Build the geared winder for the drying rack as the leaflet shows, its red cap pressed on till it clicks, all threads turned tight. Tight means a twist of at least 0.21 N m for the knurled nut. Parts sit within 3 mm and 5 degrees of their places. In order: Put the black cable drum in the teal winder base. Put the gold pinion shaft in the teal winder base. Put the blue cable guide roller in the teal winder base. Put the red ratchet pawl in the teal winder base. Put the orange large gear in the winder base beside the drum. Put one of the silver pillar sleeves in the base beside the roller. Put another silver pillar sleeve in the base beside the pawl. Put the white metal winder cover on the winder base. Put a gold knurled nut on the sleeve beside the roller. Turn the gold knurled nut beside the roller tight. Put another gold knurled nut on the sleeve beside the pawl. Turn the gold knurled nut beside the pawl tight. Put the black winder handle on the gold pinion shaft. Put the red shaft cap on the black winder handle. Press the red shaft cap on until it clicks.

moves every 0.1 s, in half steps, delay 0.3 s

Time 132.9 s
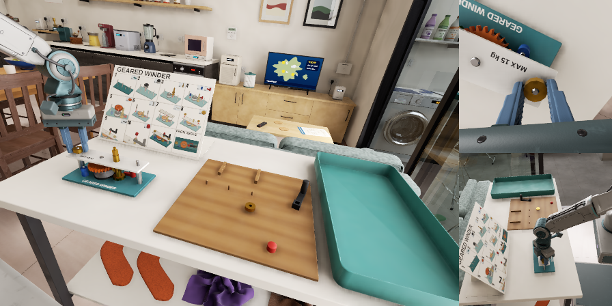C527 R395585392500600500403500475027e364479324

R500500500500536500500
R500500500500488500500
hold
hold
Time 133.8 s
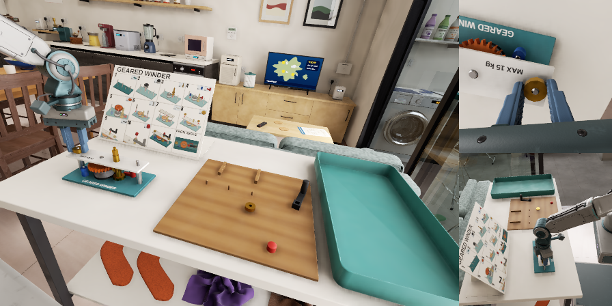C527 R395585392500600500400500493027e363480324

hold
hold
R501500498500502500510
R501500498500502500507
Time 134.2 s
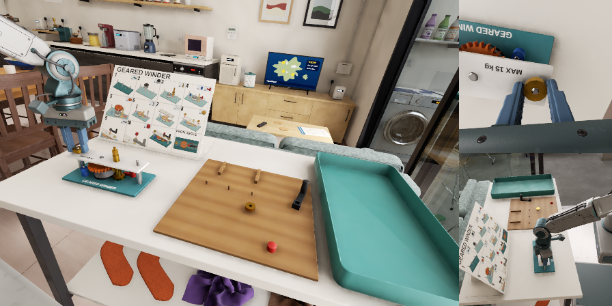C527 R395585392500600500400500499027e362480324

R500496500
R500476500
R503456500500498500500
R519444495500490500500
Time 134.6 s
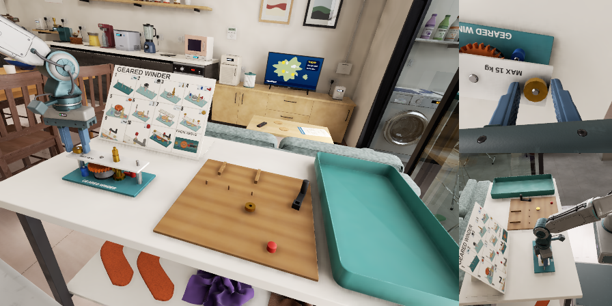C527 R396585392501600500400501500035e362481324

R541446489500478500500
R576458480500460500500e546460495
R603472473500446500500
R622486470498436499500
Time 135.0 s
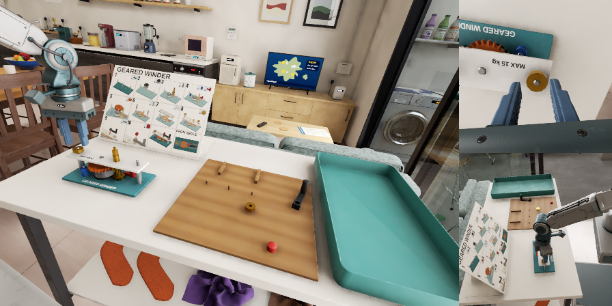C527 R397577391500600500400500498034e364477321

R627494469498432499507
R626502468500432500500
R626506468500432500500
R626510468500432500500
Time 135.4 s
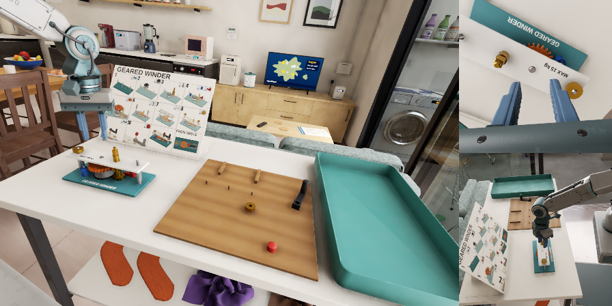C527 R416571387500600500407501463034e376468322

R626512468500432500500
R626514468500432500500e586496526
R626516468498432499500
R624520469498432499500
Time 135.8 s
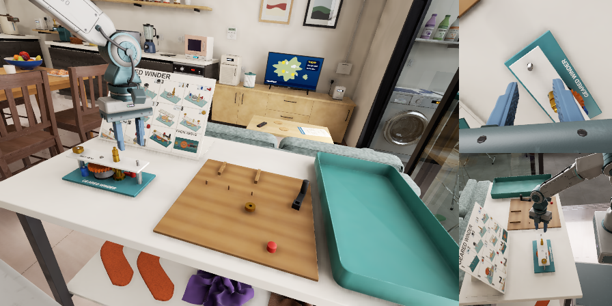C527 R442572380500600500435500424041e395462326

R624520469500432500500
R626522468500432500500
R624524466500434500500
R622526470501434498500
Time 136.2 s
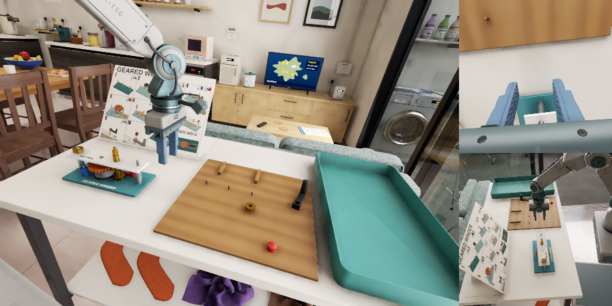C527 R468575374500600499478499403041e414462331

R619526470501436498500
R607526471500442500500e586532506
R595526475500448500500e576532506
R577526481500458500500
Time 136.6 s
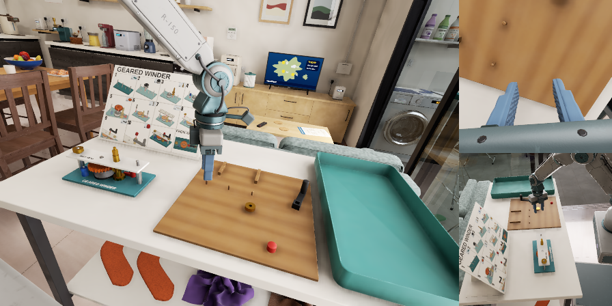C527 R493580368500600499525499403041e435466333

R562524485501466498500
R544522488500476500500
R528518493500484500500
R512512497
